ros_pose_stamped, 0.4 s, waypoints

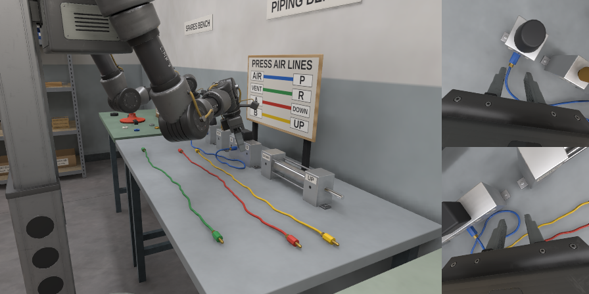R 525 -72 94, 28 -9 -96, -42 -91 -4, 36. L 564 319 91, 29 3 -96, 18 -98 2, 36. Base. Camera -84 -938 394, 50 82 -28, 86 -52 1
right_pose: {position: {x: 0.5245, y: -0.0715, z: 0.0942}, orientation: {x: 0.965, y: -0.214, z: 0.148, w: 0.013}}
right_gripper: {position: 0.0365}
left_pose: {position: {x: 0.5644, y: 0.3192, z: 0.0908}, orientation: {x: -0.985, y: -0.093, z: -0.146, w: 0.002}}
left_gripper: {position: 0.0364}
base: {forward: 0.0000, left: 0.0000, turn_left: 0.000}

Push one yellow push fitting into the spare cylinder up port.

right_pose: {position: {x: 0.4942, y: -0.2215, z: 0.0903}, orientation: {x: 0.902, y: -0.405, z: 0.147, w: 0.036}}
left_pose: {position: {x: 0.5369, y: 0.2817, z: 0.0910}, orientation: {x: -0.955, y: -0.257, z: -0.145, w: 0.017}}
base: {forward: -0.0002, left: 0.0000, turn_left: 0.000}
